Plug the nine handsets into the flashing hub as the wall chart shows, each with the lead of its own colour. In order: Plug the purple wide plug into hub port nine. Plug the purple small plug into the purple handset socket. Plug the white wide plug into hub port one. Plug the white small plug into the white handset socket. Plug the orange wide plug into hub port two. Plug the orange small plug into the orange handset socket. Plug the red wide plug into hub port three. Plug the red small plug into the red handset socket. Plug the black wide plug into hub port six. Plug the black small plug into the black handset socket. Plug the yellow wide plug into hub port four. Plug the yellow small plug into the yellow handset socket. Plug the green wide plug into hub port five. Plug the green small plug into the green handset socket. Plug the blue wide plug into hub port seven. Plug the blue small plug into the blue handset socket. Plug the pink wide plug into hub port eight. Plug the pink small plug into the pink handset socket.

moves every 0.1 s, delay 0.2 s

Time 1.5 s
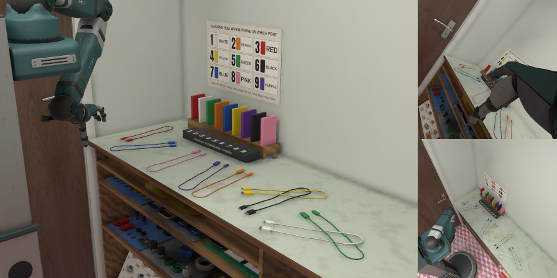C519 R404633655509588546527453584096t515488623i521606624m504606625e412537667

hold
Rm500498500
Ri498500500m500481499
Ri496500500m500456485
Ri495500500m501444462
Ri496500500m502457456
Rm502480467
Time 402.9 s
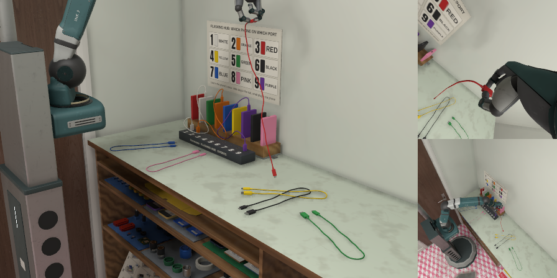C519 R536550673518595474588496548004t518533606i519560608m506545563e414502660

hold
hold
hold
hold
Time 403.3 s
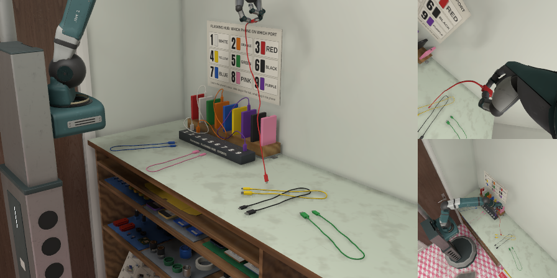C519 R536550672519595473588496548004t518533606i519560608m506545563e414502659

R494510509500498500500
R488520519500496500500i502489493
R483523526501496501500
R481522530502496501500
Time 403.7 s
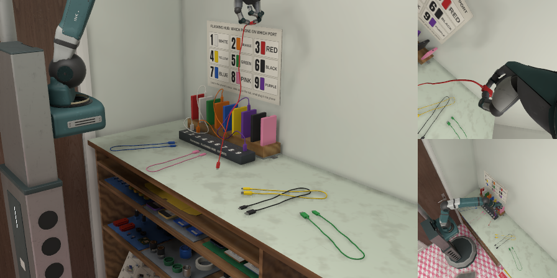C519 R534553675519595474587496550004t518533606i519560608m506545563e414502660

R479519534503496502500
R476516538504497502500
R475514541505498503500
R474513542506498503500
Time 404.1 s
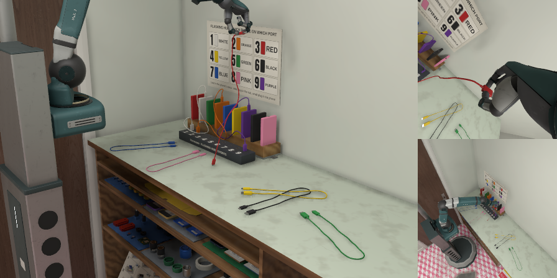C519 R524562690519596479584496555004t518533606i519560608m506545563e407500661

R475512542505497503500
R474513541505497504500
R474513542505497504500
R474514542505497504500
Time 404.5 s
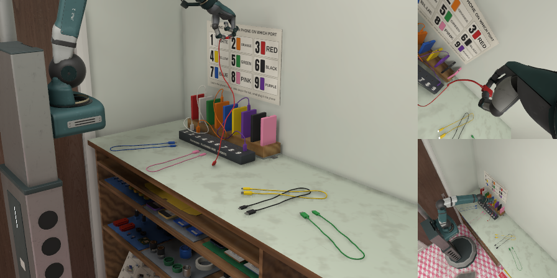C519 R513568707515598486582496558004t518533606i519560608m506545563e403499663

R474517541505497504500
R475521540504497504500
R476527539504497503500
R477533536504497503500
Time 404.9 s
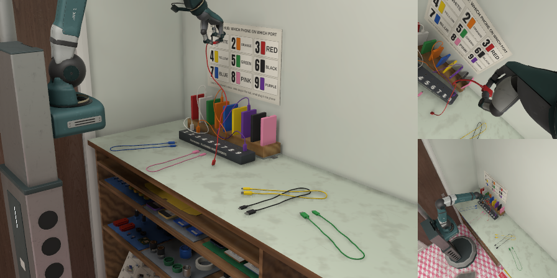C519 R504574721511599492580496560004t518533606i519560608m506545563e402499664

R479537534504498503500
R481540532504498503500
R485544527503498502500
R490546522502498501500
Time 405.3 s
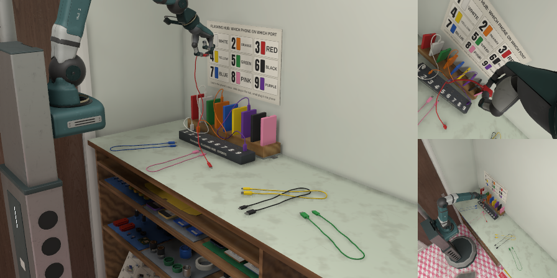C519 R494591738506600499577497563004t518533606i519560608m506545563e407501670

R503546510
R516545498500501499500
R526542487498502497500
R532537481497501496500
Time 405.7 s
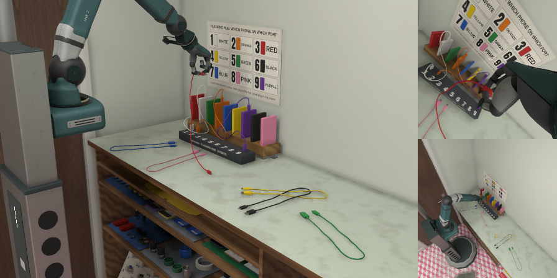C519 R494609743505600500576496564004t518533606i519560608m506545563e413504677

R534534478497502496500
R535534477497502496500
R535534476496501496500
R535534475496501496500
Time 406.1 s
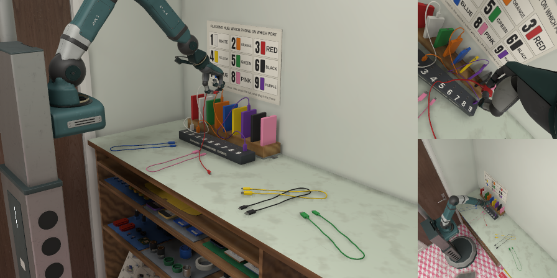C519 R507625735509599496578495563004t518533606i519560608m506545563e426511682

R535534475496501496500
R536534476496501496500
R535535477496501497500
R533536477496501497500
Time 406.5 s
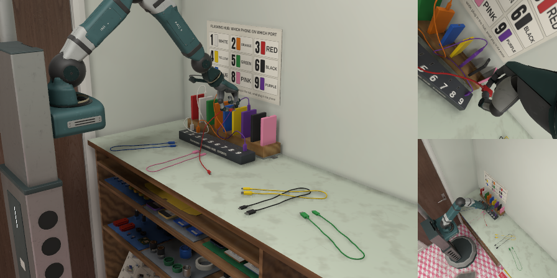C519 R522640725514598490578495562004t518533606i519560608m506545563e440521684

R528540480497500497500
R521544485498500497500
R512545491
R505542496
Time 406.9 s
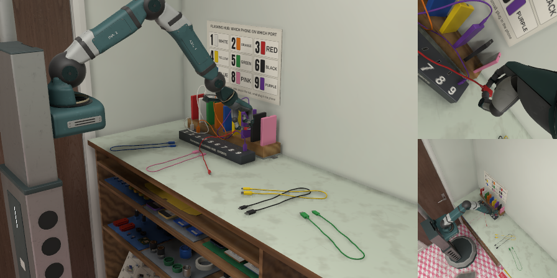C519 R536659716518597484579495562004t518533606i519560608m506545563e455539684

R502535498500500499500
R501527499
R500515499
hold
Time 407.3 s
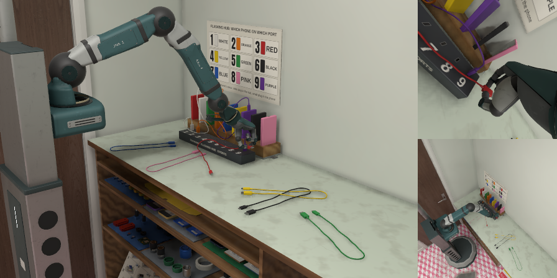C519 R537673715518597484579495561004t518533606i519560608m506545563e460549685

R499500500
hold
R500501500
R500506500t501508497i501490494
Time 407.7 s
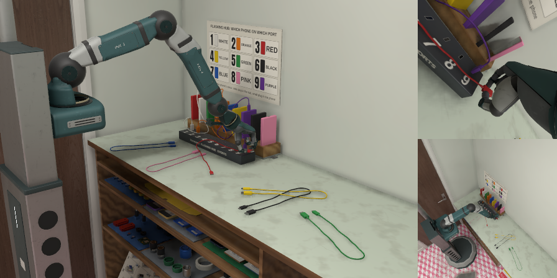C519 R537676715519597484579495561004t518533606i519560608m506545563e461552685

R499511500t501507497i501491494
R499513500
R499512500t501507498i502492495
R499511500t501506498
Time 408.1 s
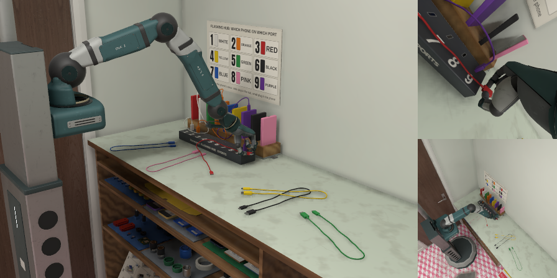C519 R537680715519597484579495561004t518533607i518560608m506545563e462555686

R499511500
R499510500i501493496
R500508500
R501502499
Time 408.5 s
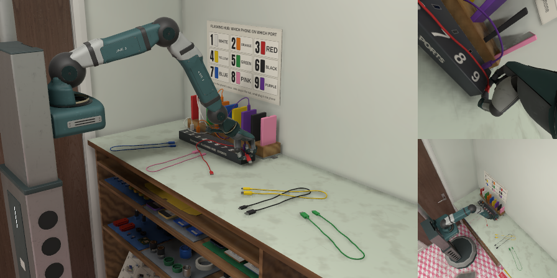C519 R536684715519597484579495561005t518532607i519559607m506545563e463557686

R501495499
R501488499
R500483499
R500480499
